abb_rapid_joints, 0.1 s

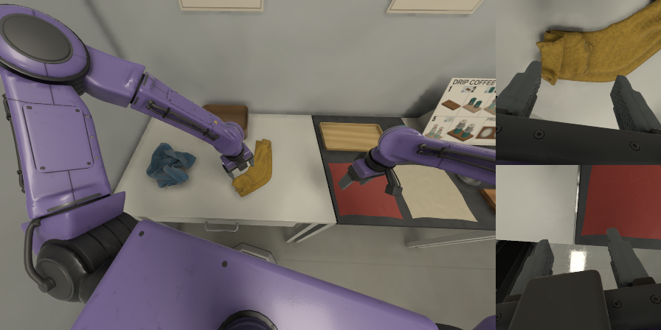R joints 136 47 32 114 -48 -72 36, 461 -252 959, -1 0 -100, 50 -87 0, 64. L joints 135 29 30 125 -66 -41 -48, 424 139 916, 13 -11 -99, 75 -64 17, 80. Torso joints 773. Base. Head 17 58. Camera 117 19 1474, 51 16 -85, 29 -96 0
T_ROB_R: MoveAbsJ [135.7,46.7,32.2,114.0,-48.3,-71.9,35.9], vmax, fine, tool0;
T_ROB_R: g_MoveTo 64.4;
T_ROB_L: MoveAbsJ [134.8,28.6,30.3,125.1,-65.9,-41.4,-47.8], vmax, fine, tool0;
T_ROB_L: g_MoveTo 80.4;
Set_torso [772.9];
Set_base [0.0,0.0,0.0];
Set_head [17.0,58.0];

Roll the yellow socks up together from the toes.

T_ROB_L: MoveAbsJ [134.3,27.0,26.0,129.2,-82.6,-32.7,-35.1], vmax, fine, tool0;
T_ROB_L: g_MoveTo 67.4;
Set_base [0.1,0.0,0.0];
Set_head [16.9,58.0];
